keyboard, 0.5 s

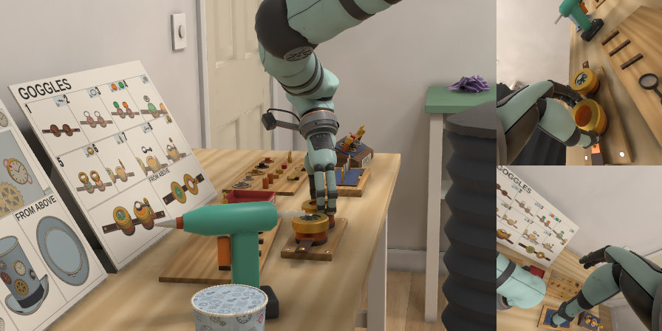R 129 -33 1240, 0 100 0, -81 0 58, 81, tips 13 -10 103, 18 89 104, 3 90 105. L 106 325 1134, 0 100 0, -16 0 99, 49, tips 13 -8 105, 20 -71 105, 5 -70 105. Camera 374, -1 22 98, 100 3 0

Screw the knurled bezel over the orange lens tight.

L> a1 z7 thumb 0 7 0 index 0 -5 0 middle 0 -6 0
